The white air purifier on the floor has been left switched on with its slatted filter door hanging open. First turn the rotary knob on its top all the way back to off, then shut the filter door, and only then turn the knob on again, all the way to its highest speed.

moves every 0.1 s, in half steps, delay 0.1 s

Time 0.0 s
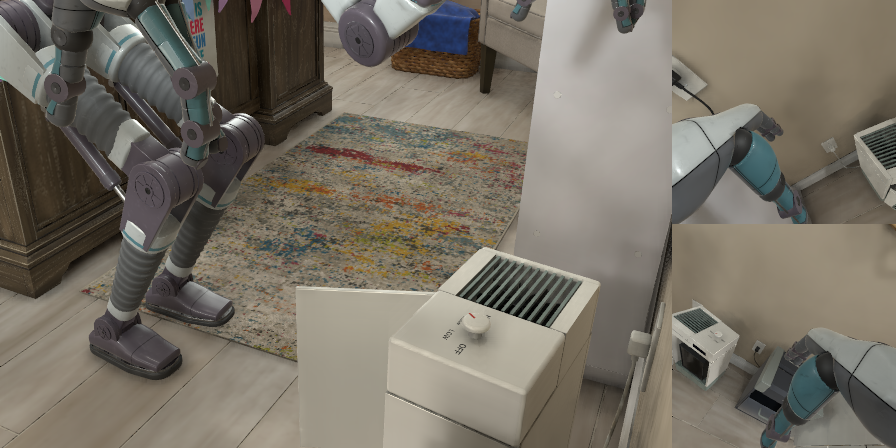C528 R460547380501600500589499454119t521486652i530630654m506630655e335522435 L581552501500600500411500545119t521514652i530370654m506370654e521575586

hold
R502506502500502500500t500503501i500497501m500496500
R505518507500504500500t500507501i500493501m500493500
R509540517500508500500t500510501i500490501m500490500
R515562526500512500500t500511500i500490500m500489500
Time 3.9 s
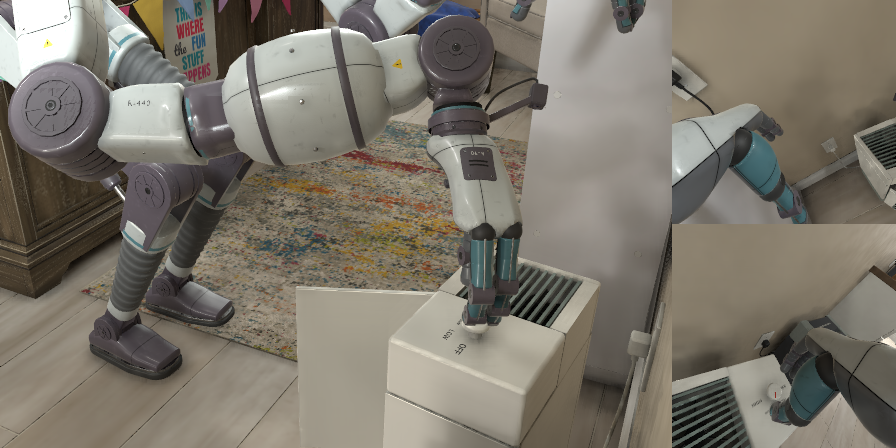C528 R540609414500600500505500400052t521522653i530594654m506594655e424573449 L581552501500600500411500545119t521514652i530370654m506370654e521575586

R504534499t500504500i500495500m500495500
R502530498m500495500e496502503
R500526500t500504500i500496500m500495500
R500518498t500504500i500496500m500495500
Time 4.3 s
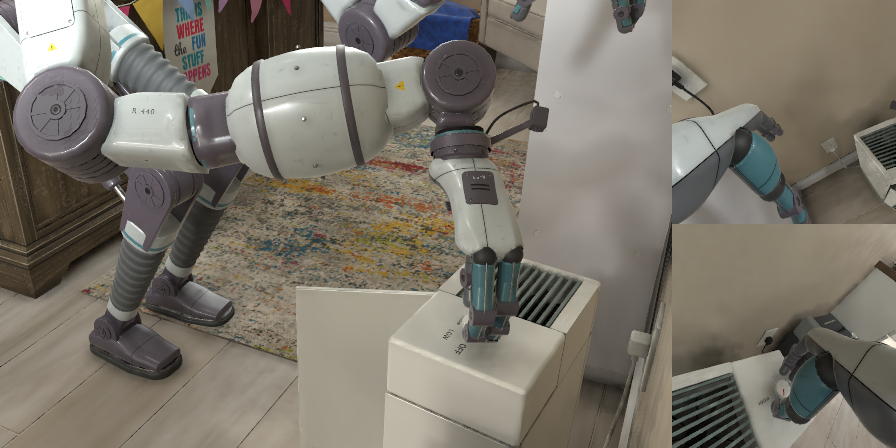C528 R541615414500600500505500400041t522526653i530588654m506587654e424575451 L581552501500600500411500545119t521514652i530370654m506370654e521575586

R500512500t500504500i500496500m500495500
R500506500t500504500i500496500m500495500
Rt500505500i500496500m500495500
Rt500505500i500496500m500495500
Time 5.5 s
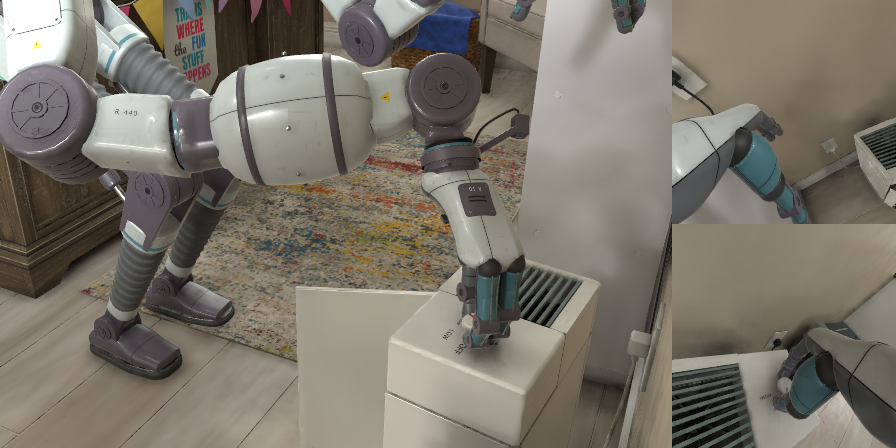C528 R541618414500600500525500403023t523535653i530578655m506578655e418573448 L581552501500600500411500545119t521514652i530370654m506370654e521575586

R498502500502410500500t499515496m500495498
R498502500502410500500
R498502500504412497500
R498502498504416497500
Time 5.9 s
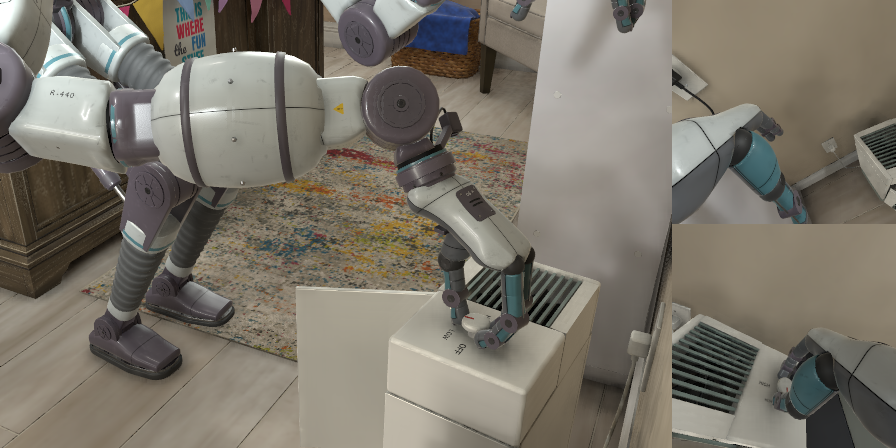C528 R541618414499600499576500435022t523535653i530578654m505577654e405563437 L581552501500600500411500545119t521514652i530370654m506370654e521575586

R498502498504420497500e486430448
R500502498502424500500
R499502496502426500500
R499502496504428499500
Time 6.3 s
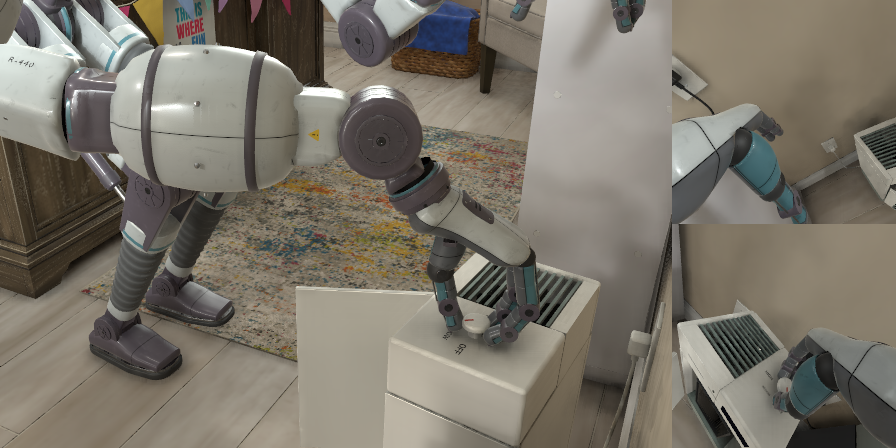C528 R541618414499600499599500487021t523535653i530577654m505577654e402551427 L581552501500600500411500545119t521514652i530370654m506370654e521576586

R499502496504428499500
R500502498502426500500
R500502498502428500500
R502502498502434500500t497514496
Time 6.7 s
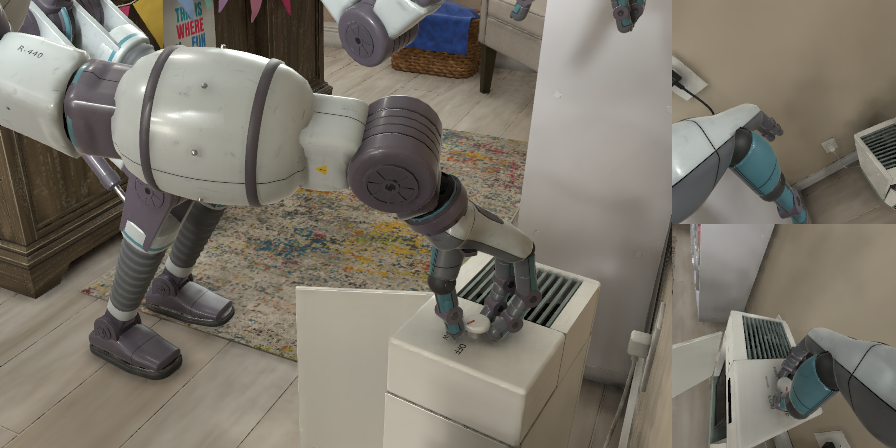C528 R540618414500600500595500530021t523536653i530578654m505577654e408547425 L581552501500600500411500545119t521514652i530370654m506370654e521575586

R502502498500444500500
R502502498500456500500
R502502498500474502500
hold
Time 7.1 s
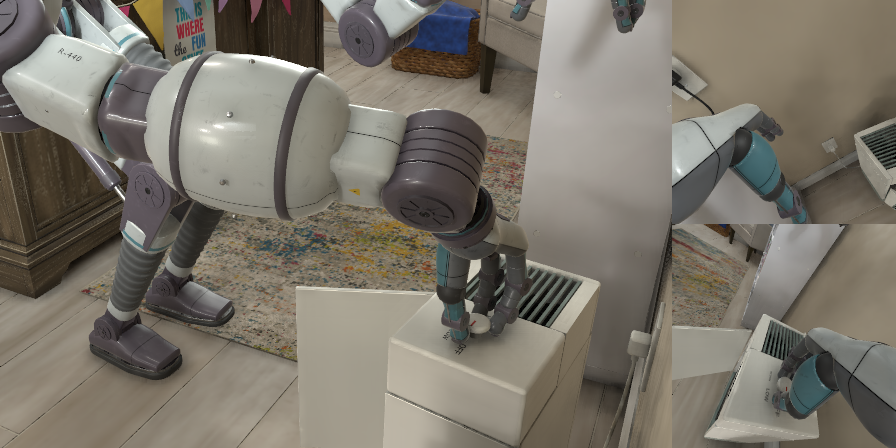C528 R540617414501600500572500570021t524536653i530579654m505576654e419548427 L581552501500600500411500545119t521514652i530370654m506370654e521575586

R502502500500496500500t494513497m501497499
hold
hold
R502500500t494511497i500491498
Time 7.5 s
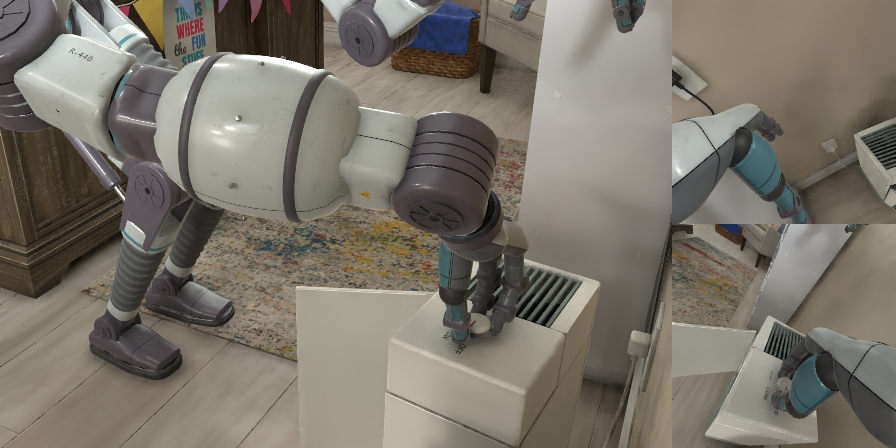C528 R540617414500600500569500573021t525536653i530579654m506576654e420548427 L581552501500600500411500545119t521514652i530370654m506370654e521575586

Rt497505499i500496500m500499500
R502498500t500499500i500501500m499500500
R502496500m500501500
R502494500
R500490500t499500500i500501500m500501500
R500486500t499499500i500502500m500503500
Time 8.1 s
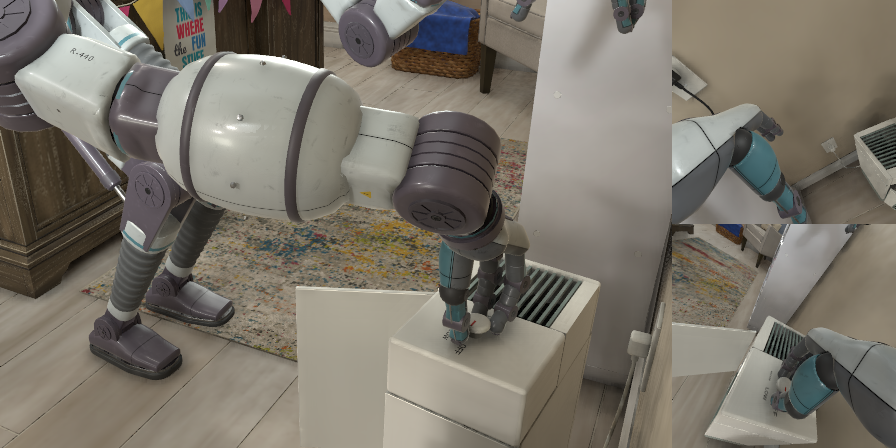C528 R540617414500600500568500573025t526534654i530580655m505577655e421548427 L581552501500600500411500545119t521514652i530370654m506370654e521575586

R500480500t499495499i500506499m500508499
R500470500t497490499i500510499m500513499
R500462500t497489500i500512500m500513500
R500466500t497489501i500511501m500511501
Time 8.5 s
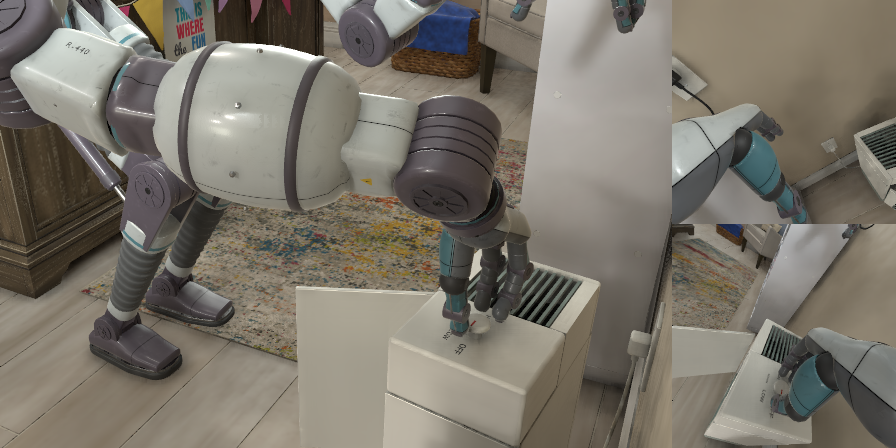C528 R540613414500600500568500573037t524529653i530586654m505586654e420546426 L581552501500600500411500545119t521514652i530370654m506370654e521575586

R500478500t498494500i500506500
R500490500t499497500i500502500
hold
R500498500
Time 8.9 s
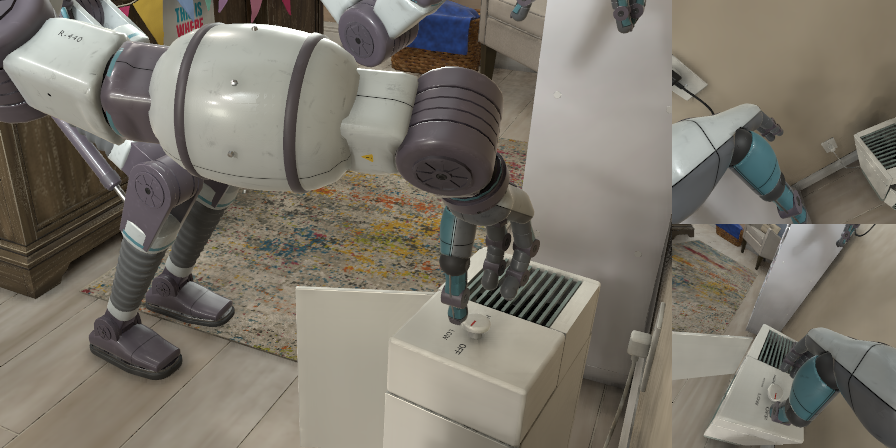C528 R540608414500600500568500573057t522519653i530596654m505596655e419545425 L581552501500600500411500545119t521514652i530370654m506370654e521575586

hold
hold
hold
R497492507500502500500e491490494
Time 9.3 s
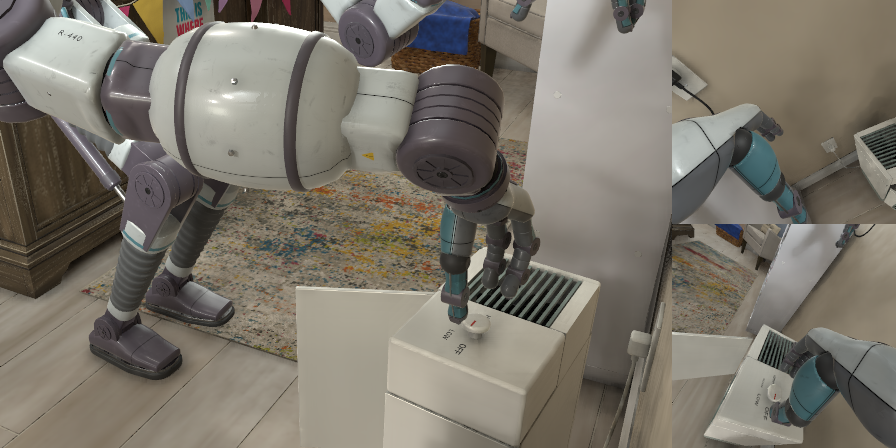C528 R540607414500600500568500573057t521519653i530596654m505596655e419545425 L581552501500600500411500545119t521514652i530370654m506370654e521575586

R493484518498506498500
R480486545495514495500
R468500575492520491500
R455508594491526487500
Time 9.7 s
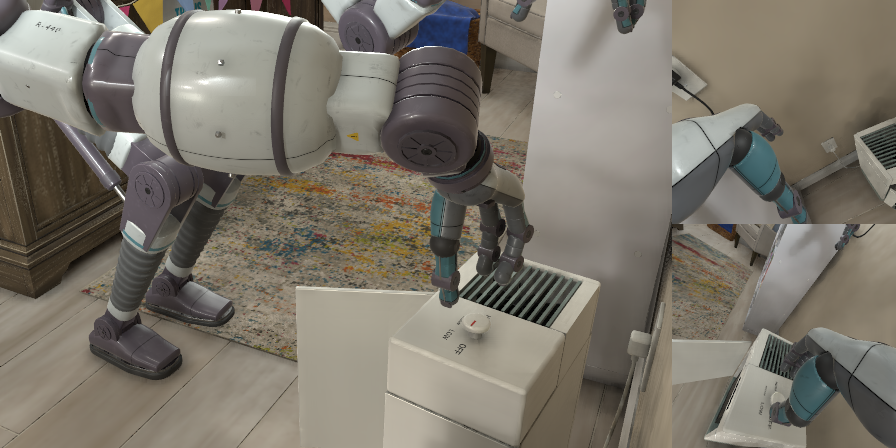C528 R538606420502600497573501568057t521519653i530596654m505596655e413543423 L581552501500600500411500545119t521514652i530370654m506370654e521575586

R453510605491528485500
R452514609491530483500
R454522609491530483500
R453532607491528485500
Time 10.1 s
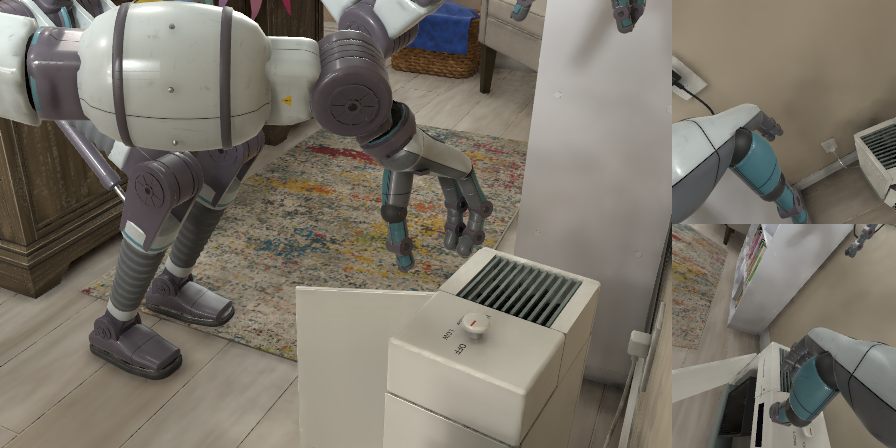C528 R529608441510599488585498552057t521519653i530596654m505596655e393543423 L581552501500600500411500545119t521514652i530370654m506370654e521575586

R455538604491528485500
R457544604491528485500
R456548602491528485500
R458550600491530485500
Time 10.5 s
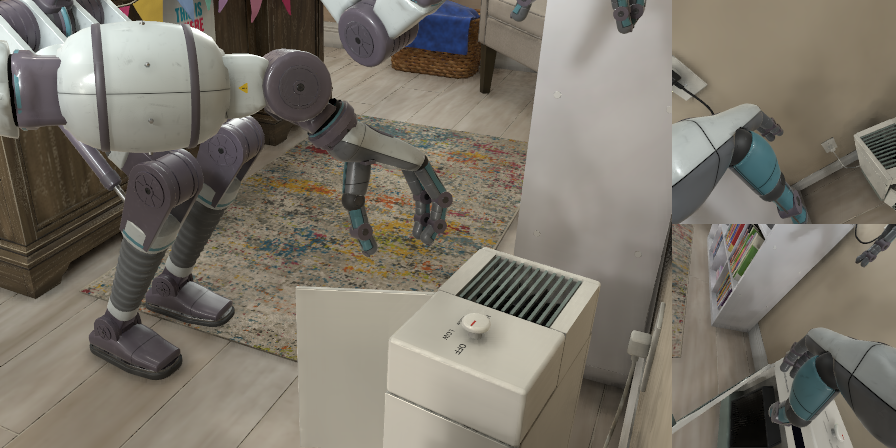C528 R520616461516597480594491534057t521519653i530596654m505596655e380550429 L581552501500600500411500545119t521514652i530370654m506370654e521575586

R460552597489530486500
R459556595487532486500
R462562589487532486500
R476576568487532486500
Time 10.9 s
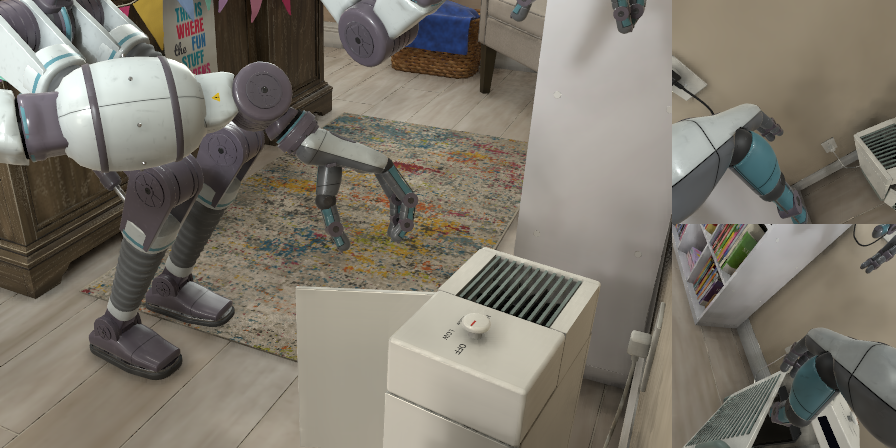C528 R512627481520593470598483514057t521519653i530596654m505596655e369571450 L581552501500600500411500545119t521514652i530370654m506370654e521575586

R493588540485532487500
R507596513486530489500e488570641
R513592493488526490500
R516566466493516493500
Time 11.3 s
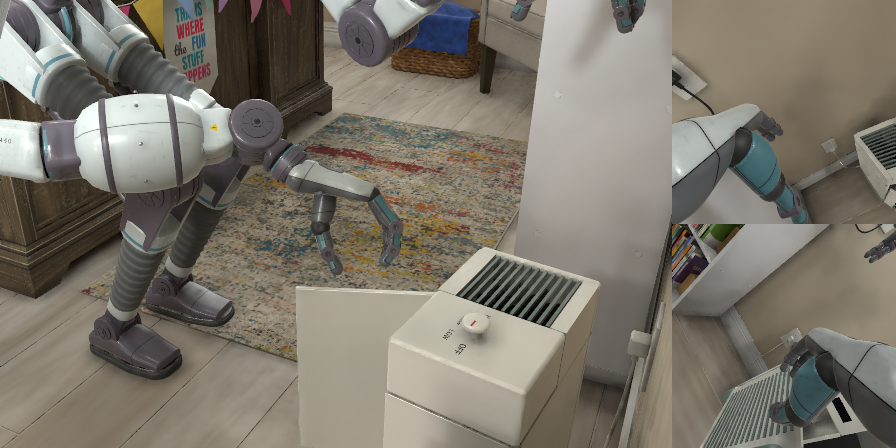C528 R511643487521588458596474494057t521519653i530596654m505596655e362589481 L581552501500600500411500545119t521514652i530370654m506370654e521575586

R515542448495506497500
R507518431498494498500
R499508429498484500500
R494502426500476500500
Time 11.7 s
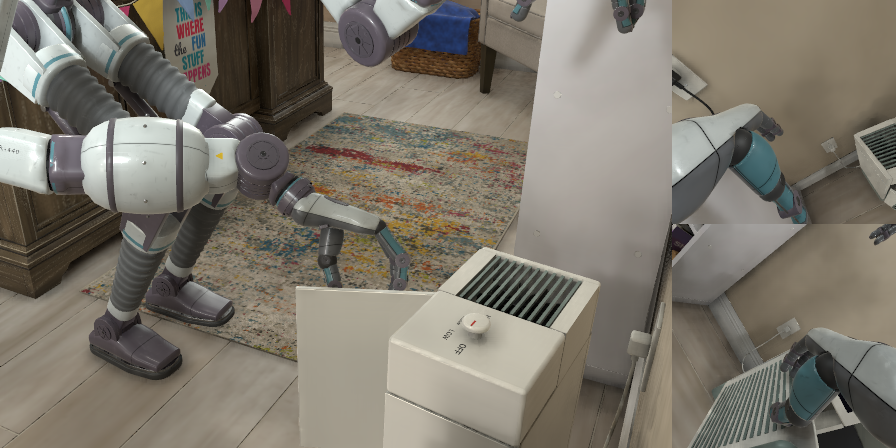C528 R513650476523587456596471493057t521519653i530596654m506596655e364591485 L581552501500600500411500545119t521514652i530370654m506370654e521575586

R494502426500472500500e492434383
R496502425502470500500
R504502426502468500500
R510502427502470502500
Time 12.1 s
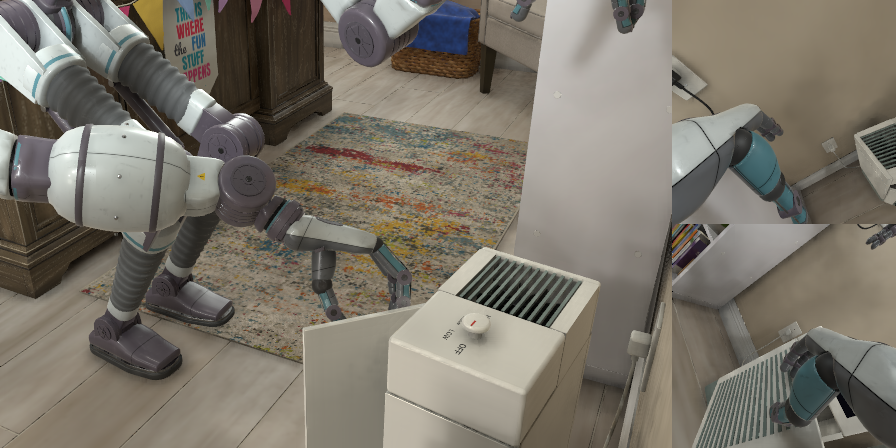C528 R513650462531586460595471512057t521519653i530596654m505596655e362579464 L581552501500600500411500545119t521514652i530370654m506370654e521575586

R515502430502472502500
R515500440502476500500
R515500450502480500500
R513500461502484502500
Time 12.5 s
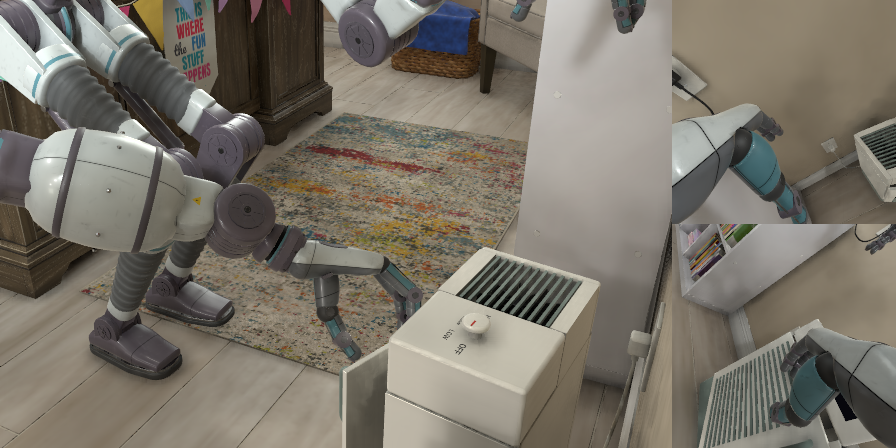C528 R516651449538586467591471530057t521519653i530596654m505596655e367566445 L581552501500600500411500545119t521514652i530370654m506370654e521575586

R512500465500488502500
R507502472500490500500
R506500478502492500500
R503500483
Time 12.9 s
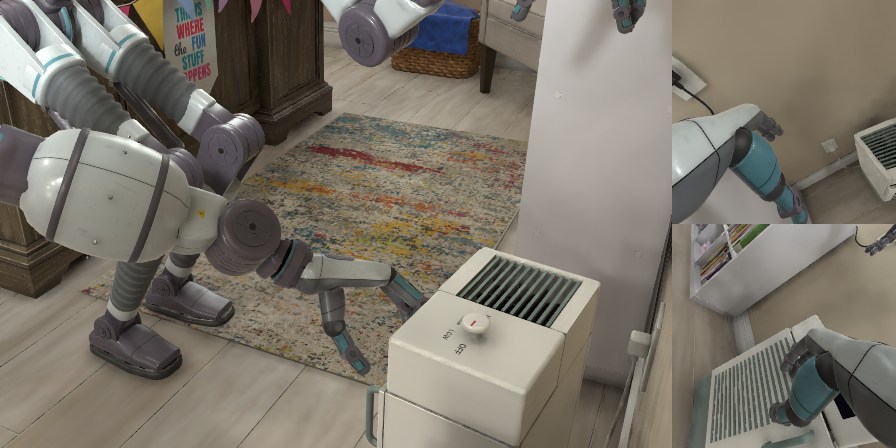C528 R518651443541586470588471537057t521519653i530596654m505596655e373558437 L581552501500600500411500545119t521514652i530370654m506370654e521575586

hold
hold
hold
R497490505500498502500m500501500
R489478508501494506500
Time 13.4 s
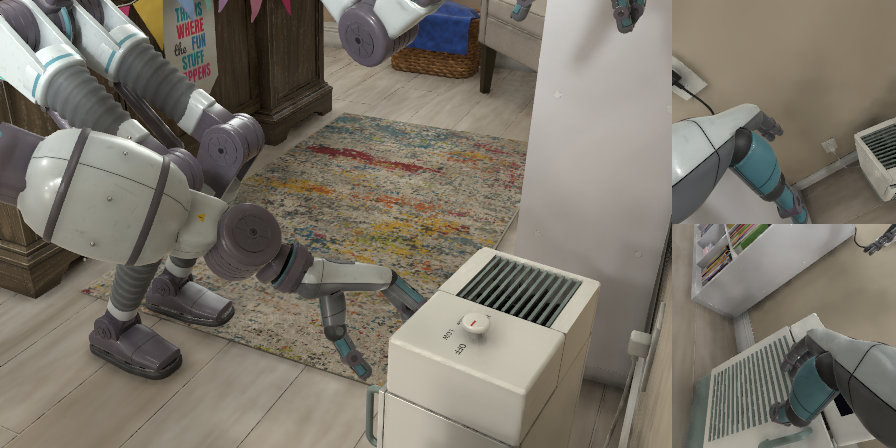C528 R519651442541587471588471538057t521519653i530596654m506596655e374556435 L581552501500600500411500545119t521514652i530370654m506370654e521575586

R486456511502490510500
R483442509504488511500
R491438504504488511500
R496446501506488511500e529412450
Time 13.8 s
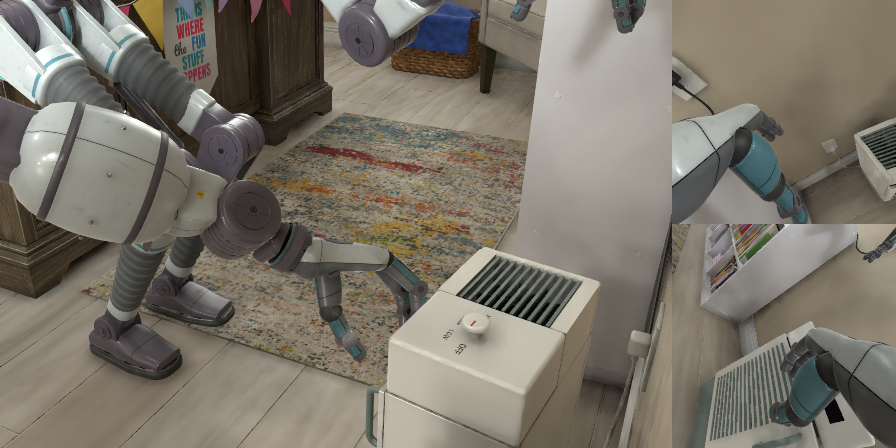C528 R516643444538589474587475543057t521519653i530596654m506597655e376544426 L581552501500600500411500545119t521514652i530370654m506370654e521575586

R502450498506490511500e531422459
R502450498504490509500e530424464
R502450498504490509500e530424466
R502452498504490509500e529426470
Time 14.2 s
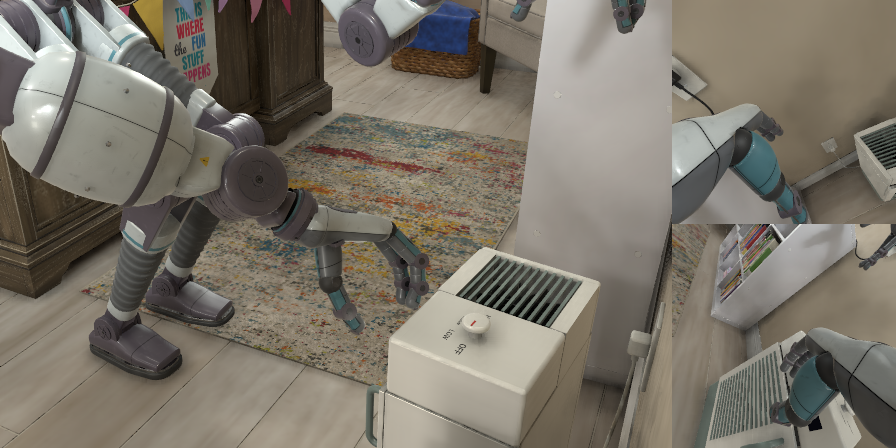C528 R516632444534592479585480549057t521519653i530596654m506597655e382528418 L581552501500600500411500545119t521514652i530370654m506370654e521575586

R504454497504490509500e530428474
R504454497504492509500e528432478
R504454497504492509500e525440483
R509456492504490511500e528450487
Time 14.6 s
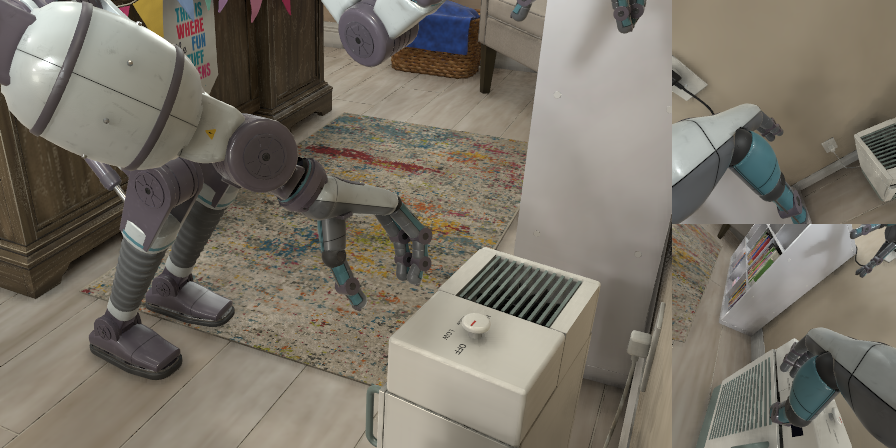C528 R516622443530594483582484554057t521519653i530596654m506597655e387514413 L581552501500600500411500545119t521514652i530370654m506370654e521575586

R514460487504488511500e522462490
R515460485504488511500e517480495
R515460485504488511500e510492498
R522462475505488513500e518498499
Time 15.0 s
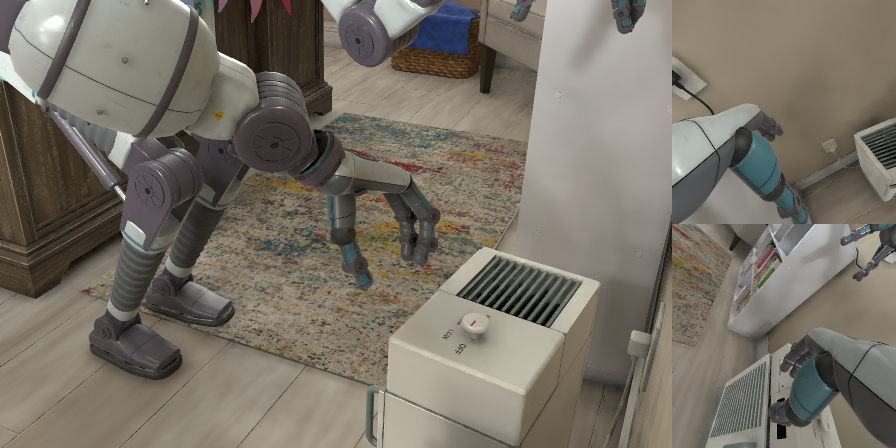C528 R518614441524596487579488560057t521519653i530596654m506597655e390507410 L581552501500600500411500545119t521514652i530370654m506370654e521576586

R542464451505482517500e546504497
R562470429508478521500e577512499
R572484417508476521500e600522503
R570498417508480521500e610526510
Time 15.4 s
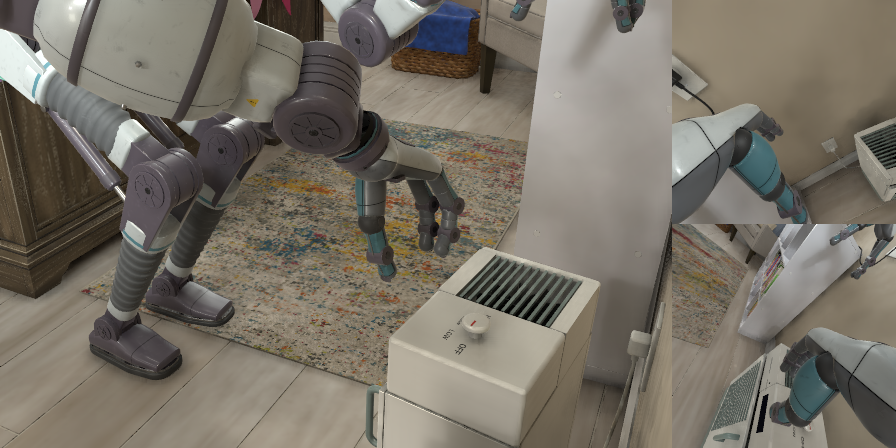C528 R525607432515599493572494569057t521519653i530596654m506597655e399507410 L581552501500600500411500545119t521514652i530370654m506370654e521576586

R565504422506482519500e613526515
R557502434503486516500e601518517
R538504456500490510500
R521502474499496506500
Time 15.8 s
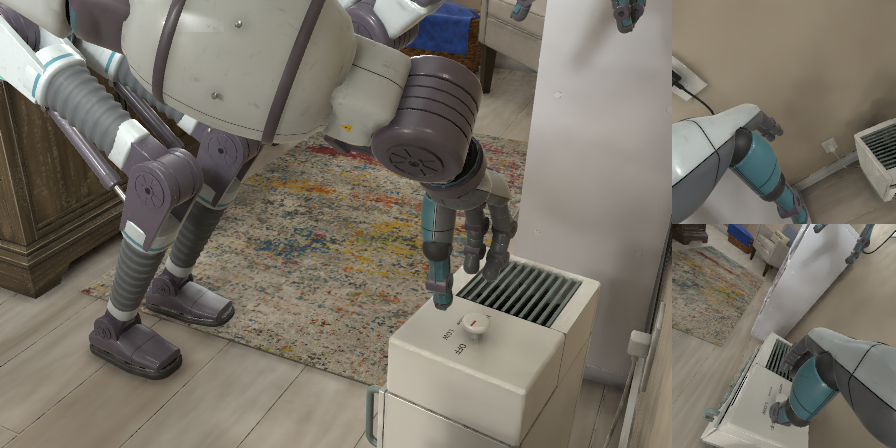C528 R537606417503600500562498578057t521519653i530596654m506597655e420512413 L581552501500600500411500545119t521514652i530370654m506370654e521575586

R508500486499498504500
R503500495
R502502498
hold
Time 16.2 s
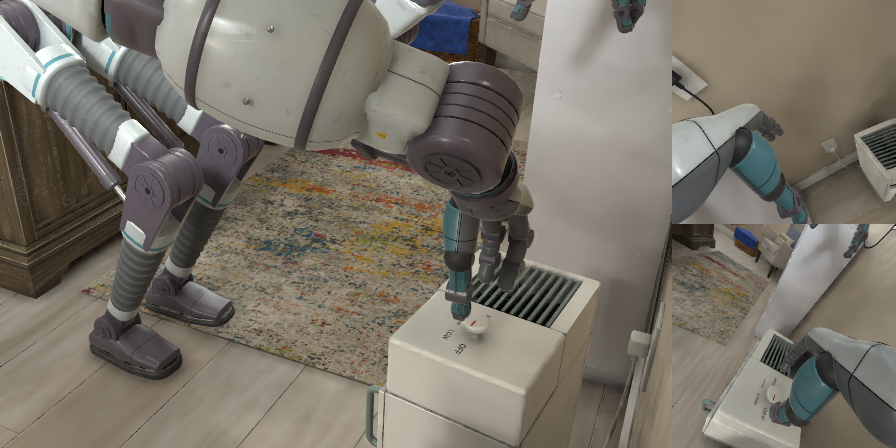C528 R540606414500600501560500580057t521519653i530596654m506597655e426513414 L581552501500600500411500545119t521514652i530370654m506370654e521575586

hold
hold
R500510500t500503500i500498501m500497500
R500520500t500505500i500496501m500494500
R500530500t500505500i500495500
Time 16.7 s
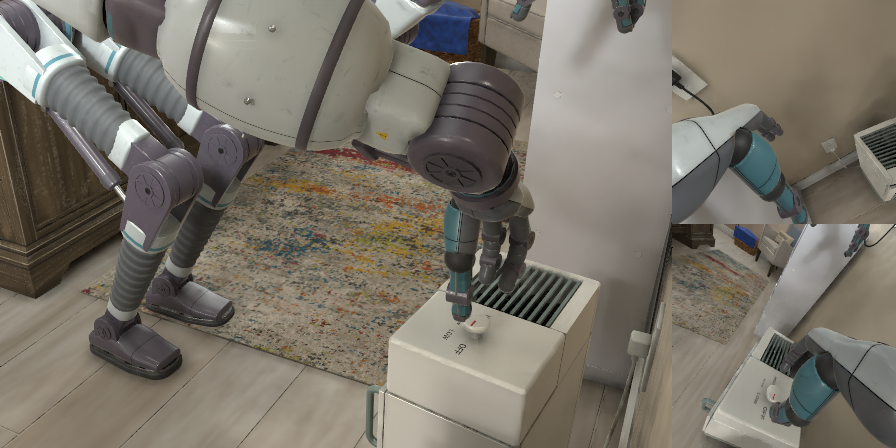C528 R540607414500600500560500580057t521519653i530596655m506596655e426514414 L581552501500600500411500545119t521514652i530370654m506370654e521575586

R500532500t500505500i500493500m500494500
R498534500t500504500i500493500m500494500
R500532500t500504500i500494500m500494500
R500526500t500504500i500493500m500494500e509506504
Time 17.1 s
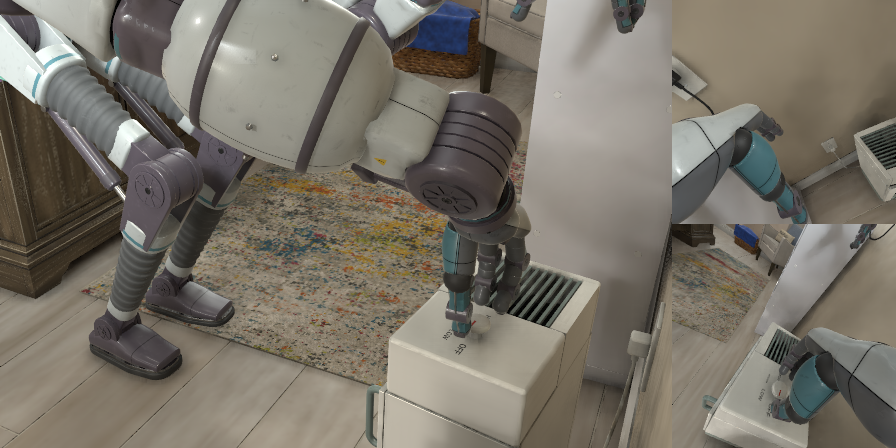C528 R540613414500600500560500580043t522525653i530588655m506588655e428517415 L581552501500600500411500545119t521514652i530370654m506370654e521575586

R500520502t500505500i500493500m500494500
R500510500t500505500i500494500m500494500
Rt500505500i500493500m500494500
R498504498t500505500i500493500m500494500
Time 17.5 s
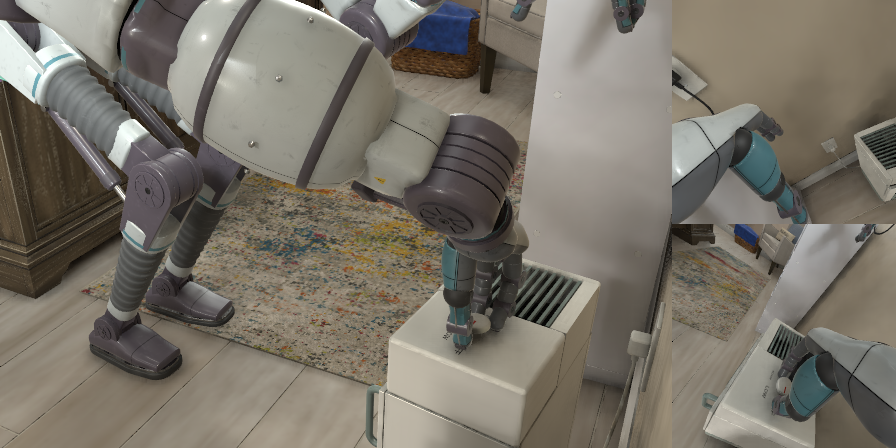C528 R540617414500600500560500580030t522530654i530580655m506581655e429519416 L581552501500600500411500545119t521514652i530370654m506370654e521575586

Rt500505499i500498499m500494499
Rt500502500i500496499m500499500
Rt500506499i499492498m500498499
R498504498498502500500t500511497i499488497m500497498
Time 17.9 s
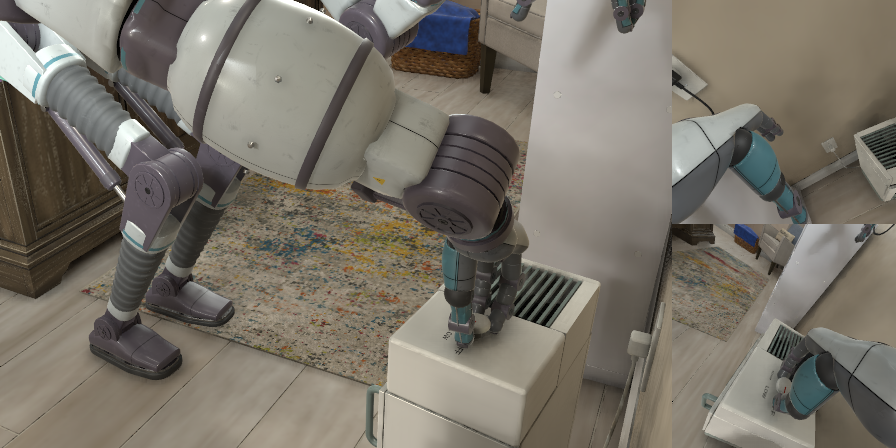C528 R540617414500600500560500580024t522533654i530579655m506576655e429519416 L581552501500600500411500545119t521514652i530370654m506370654e521575586

R498502498498514500500t501515496i499486496m500495498
R500502498500528500500
R500502498500548500500t502515496m501494498
R500500498498564500500e450470481
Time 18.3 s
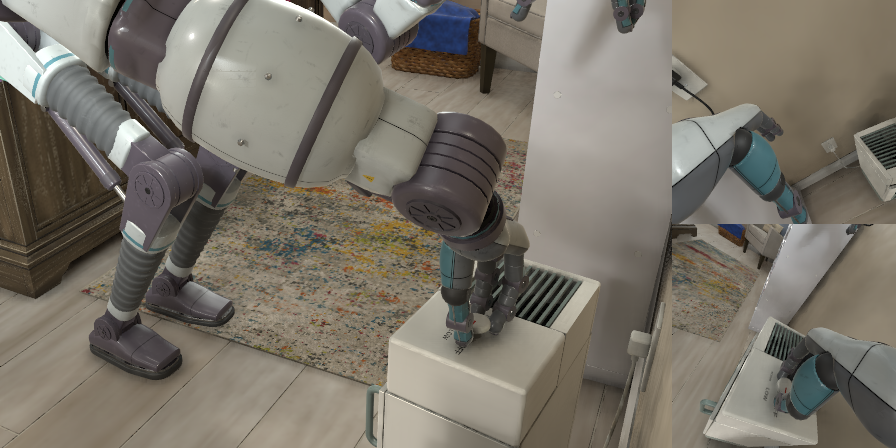C528 R540617414500600501570500571021t520534653i530576655m505576655e426518415 L581552501500600500411500545119t521514652i530370654m506370654e520575586

R500500498498566498500
R500500498498562498500
R500502498498554498500e484454489
R500502498498548498500e498446490
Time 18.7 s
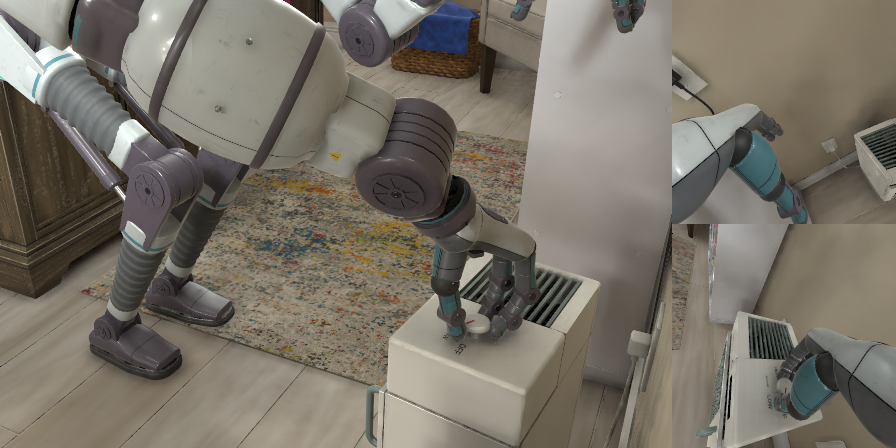C528 R540617414499600500594501534021t520534653i530576655m506575655e418512412 L581552501500600500411500545119t521514652i530370654m506370654e521576586

R498500498498542498500
R498500498498538498500
R498502498500536500500t504516497e497482496
R498502500500536500500
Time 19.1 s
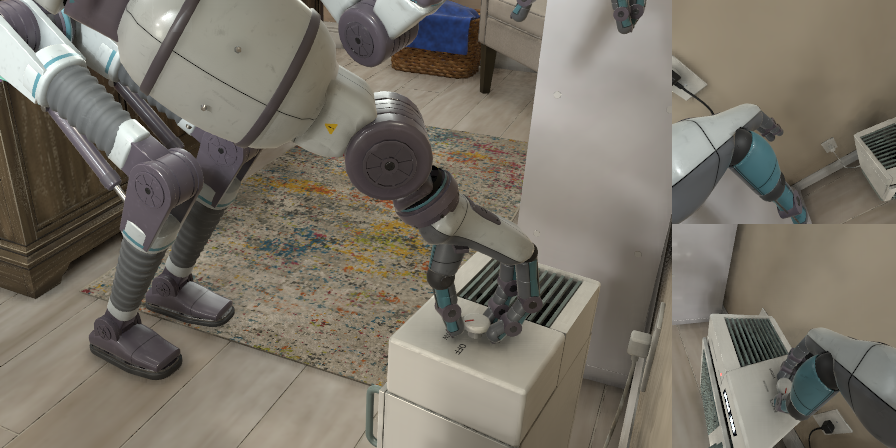C528 R540617414500600500600500506021t520534653i530576655m506576655e419503411 L581552501500600500411500545119t521514652i530370654m506370654e521575586

R498502500498540500500
R498502500498546500500
R498502500498554500500t505515496
R498502500498562500500
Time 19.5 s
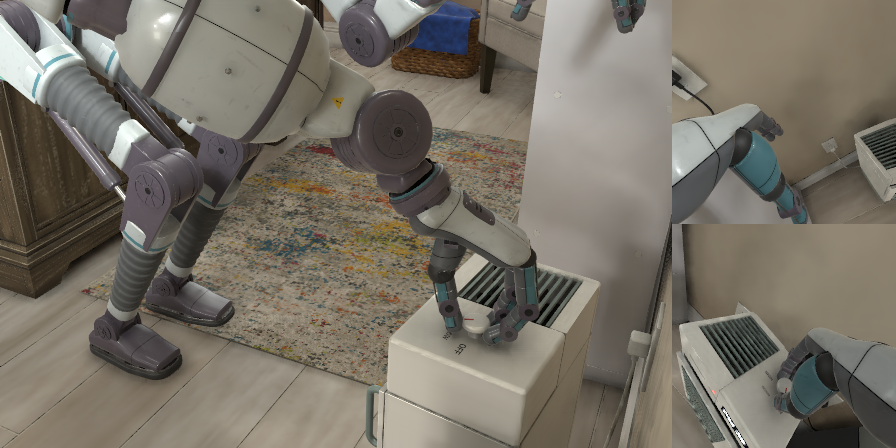C528 R541617414500600501597500477021t520535653i530576655m506576655e416505411 L581552501500600500411500545119t521514652i530370654m506370654e521576586

R500500500496572501500e506538509
R500500500496580501500
R500500502496586501500e539534515
R500500502498588500500
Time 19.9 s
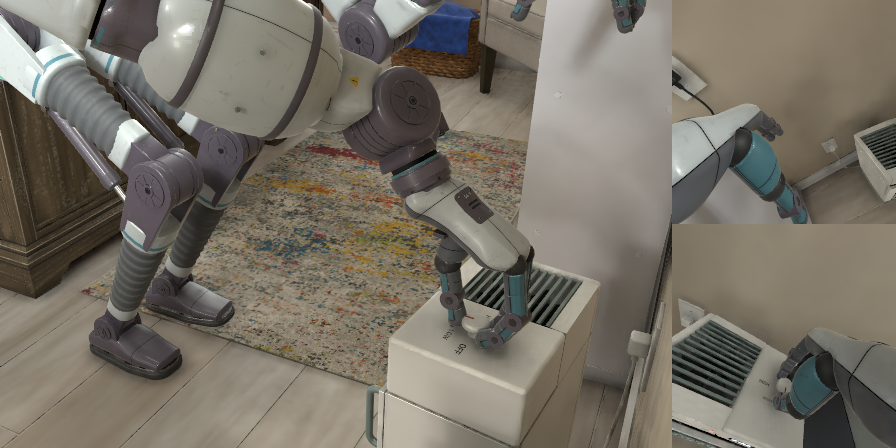C528 R541617414500600501573500432021t522535653i530576655m506576655e416513412 L581552501500600500411500545119t521514652i530370654m506370654e521575586

R500500500498590502500e565530520
R500500502498590502500
R502500502496590503500e581532529
R502502502497590505500
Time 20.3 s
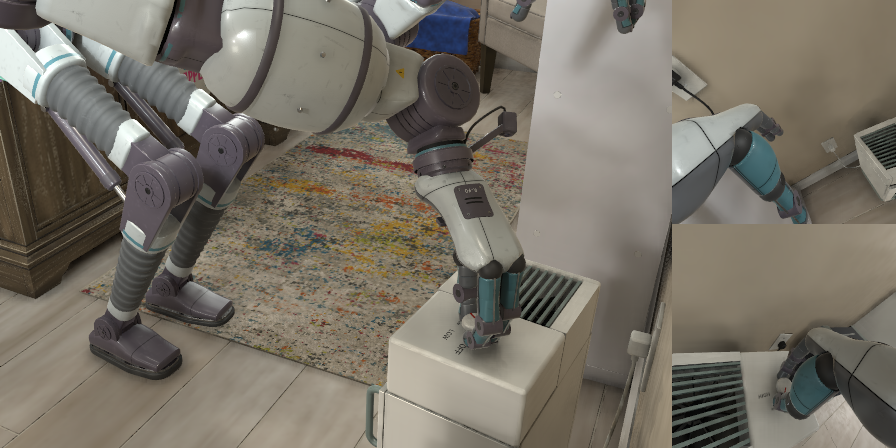C528 R541617414502600501519501402021t522535653i530576655m506575655e427520416 L581552501500600500411500545119t521514652i530370654m506370654e521575586

R502500502499590504500e582532537
R500500502499588504500
R500502502499584504500
R502502502499580504500e565530543
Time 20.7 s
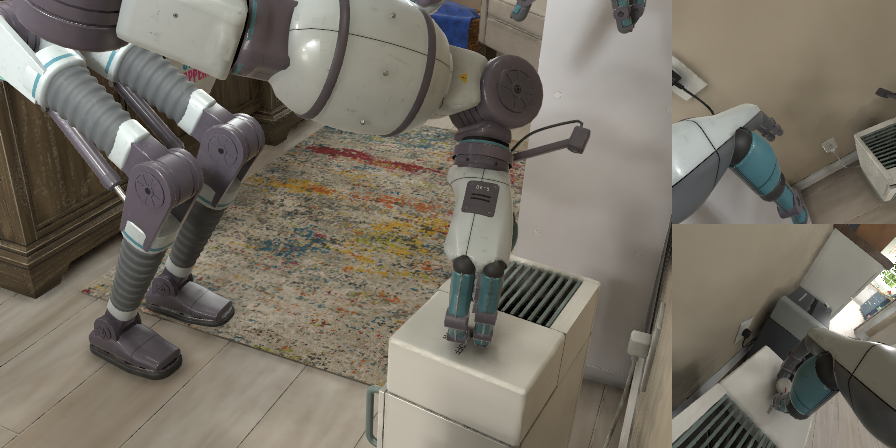C528 R541617413501600500458501409021t521534653i530576655m506575655e442527423 L581552501500600500411500545119t521514652i530370654m506370654e521576586

R500502502500568502500
R500502502500552502500
R500502502501532504500t506516496
hold
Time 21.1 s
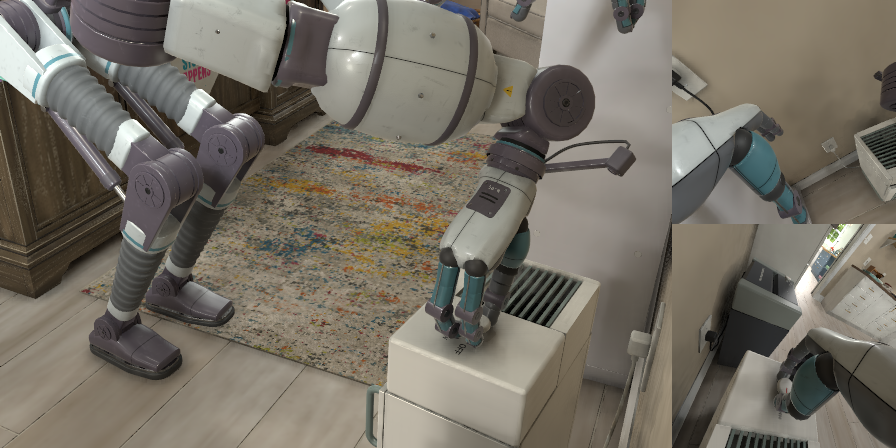C528 R541618413501600500424501435021t519534653i531575655m506576655e451532429 L581552501500600500411500545119t521514652i530370654m506370654e521575586

hold
hold
Rt509516496i499490497m500493497
hold
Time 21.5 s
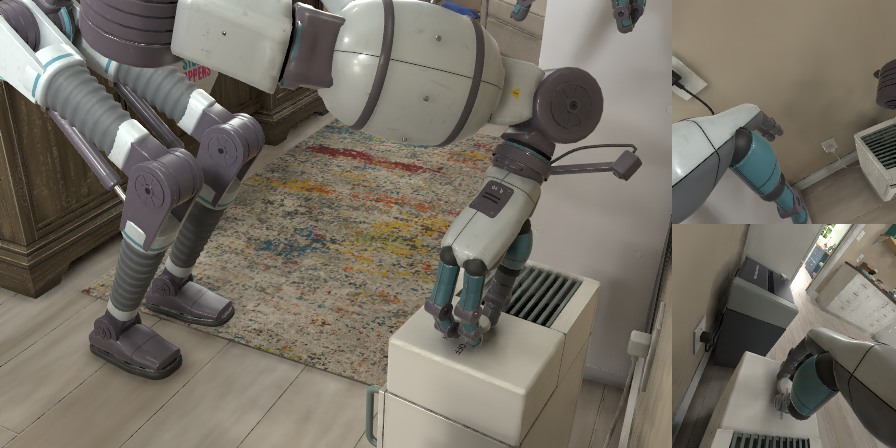C528 R541617413500600500423500436021t519535653i531575655m506576655e453532430 L581552501500600500411500545119t521514652i530370654m506370654e521575586

R501500504t507510498i499493498m500495498
Rt501502500i499498500m500499500
R501498504500502500500t500499500i499500500m500501500
Ri500501500
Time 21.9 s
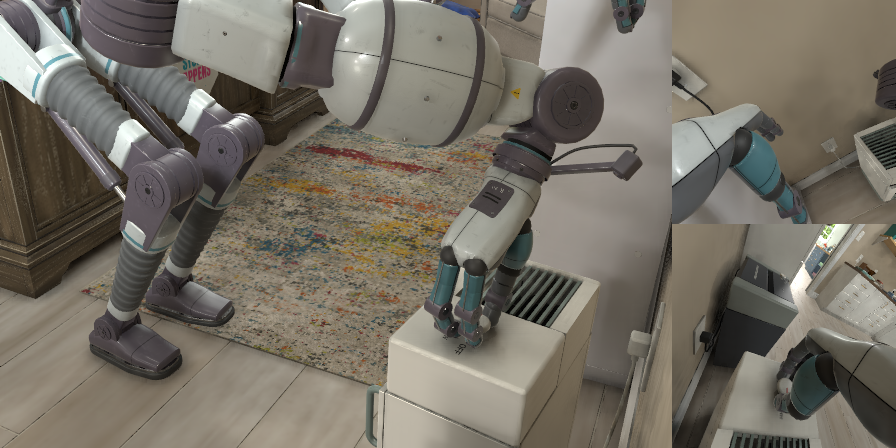C528 R541617413500600500423500436023t519534653i531576655m506577656e453532430 L581552501500600500411500545119t521514652i530370654m506370654e521575586

R499496504t500499500m500501500
R498492502i500501500
R500488502t500496499i500503499m501503499
R502478502t501493500i499509499m501510499
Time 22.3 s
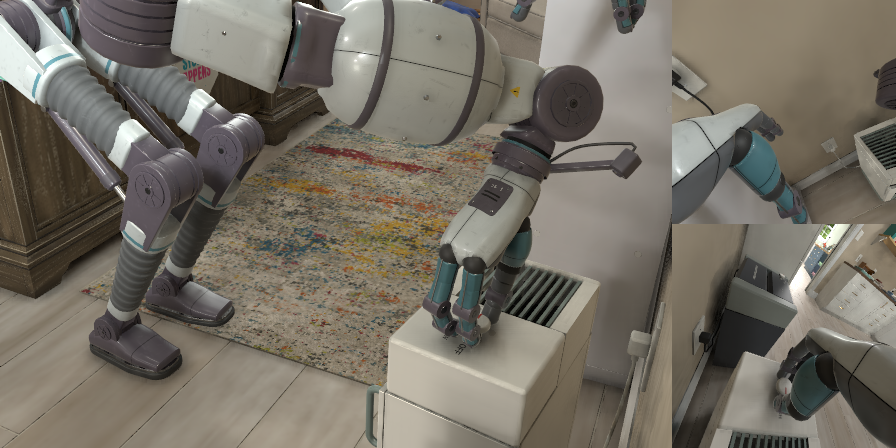C528 R540617413500600500423500437027t519532653i531579656m506579656e453532430 L581552501500600500411500545119t521514652i530370654m506370654e521575586

R500464502t502491500i499513498m500511498e498480490
R496444501t502490500i499514499m500512499e493470483
R487428507500496500500t501490500i499510500m499510500e479466476
R468422522500486500500t501490500i500509501m500510501e457466466
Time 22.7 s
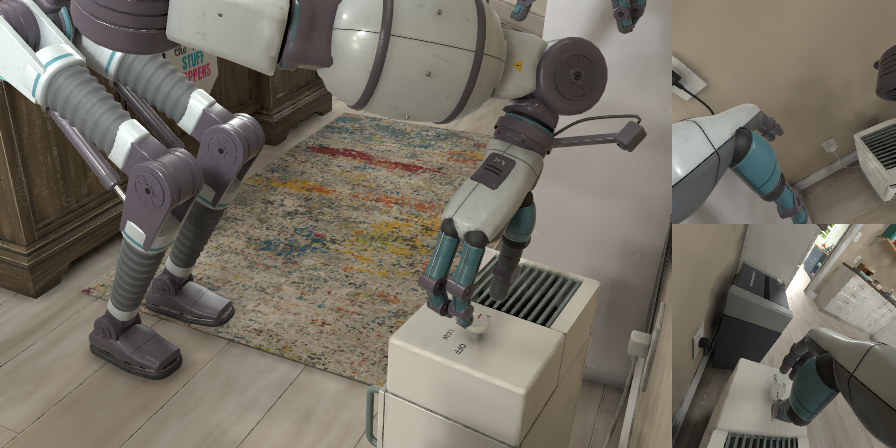C528 R540608414500600499423500437051t521522653i530594654m506592654e452529428 L581552501500600500411500545119t521514652i530370654m506370654e521575586

R450424536502474502500t501489500i500509500m500510500e435464457
R435430545502468502500t501489500i500510500m500511500e426456455
R432434548502466502500t500492500i500508500m500509500e429440457
R434440547502468502500t500496500e434444464
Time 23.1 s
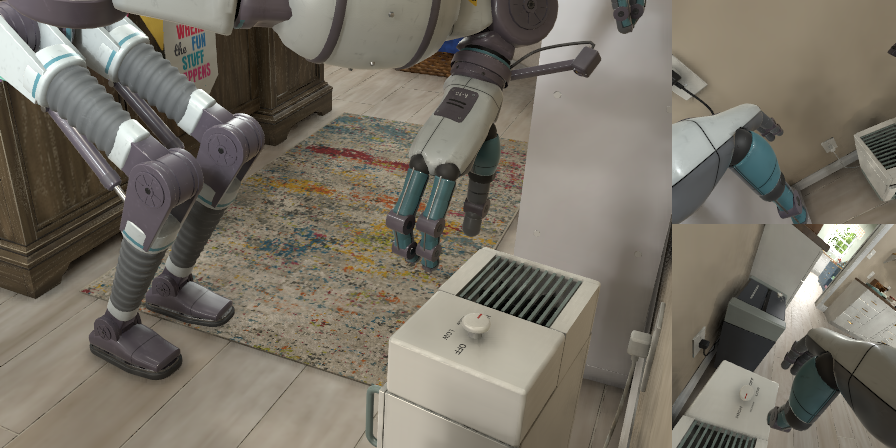C528 R530593421501600499435500424076t522509653i530605654m506605654e440521420 L581552501500600500411500545119t521514652i530370654m506370654e521576586

R440448540502472502500t499500500e444460474
R457466529502480502500t500501500
R475480517502486502500
hold
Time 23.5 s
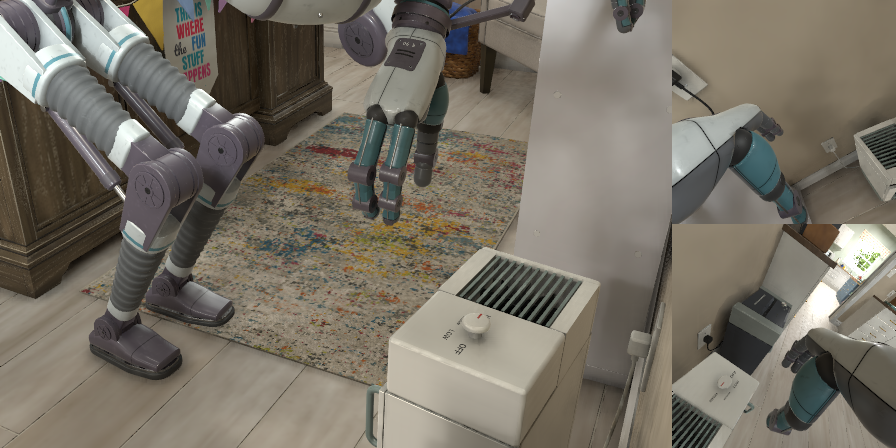C528 R519583429501600499450500413081t521507653i530608655m506608654e428512414 L581552501500600500411500545119t521514652i530370654m506370654e521575586

R498498502
R500500500
hold
hold
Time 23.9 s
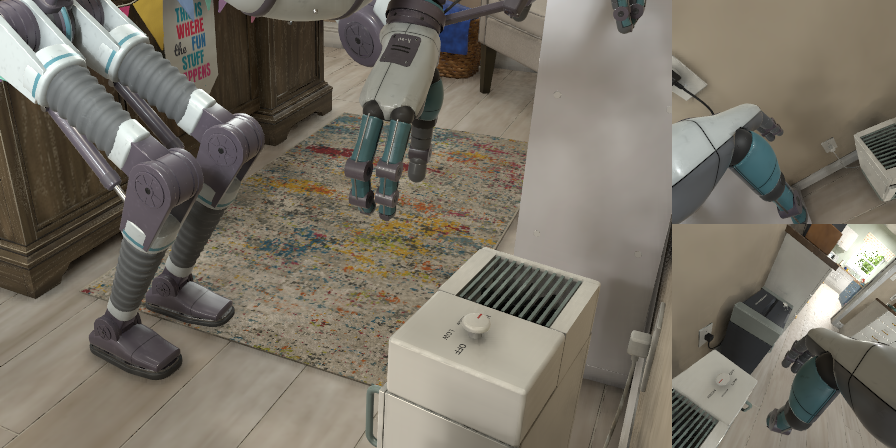C528 R518583429500600500452500412080t521508653i530608655m506608654e427512414 L581552501500600500411500545119t521514652i530370654m506370654e521575586

R500500500
hold
hold
hold
